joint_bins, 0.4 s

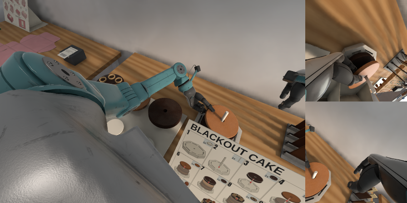R joints 84 10 -78 81 51 -75 52, 551 38 1138, 1 0 -100, 94 34 1, 17, tips 15 25 125, 15 70 126, 7 43 75. L joints 30 24 -11 60 82 -85 88, 498 191 955, 10 -99 3, 0 4 100, 0, tips 16 -39 124, 15 -63 126, 7 -45 62. Torso joints 435. Base. Head 52 52. Camera 78 59 1485, 38 48 -79, 79 -62 0

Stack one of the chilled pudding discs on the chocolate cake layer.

128 128 128 128 128 128 128 45 128 128 128 128 128 128 128 128 128 128 134 112 157 99 132 161 0 128 128 128 128 128 128 128 128 128 128 128 128 128 128 128
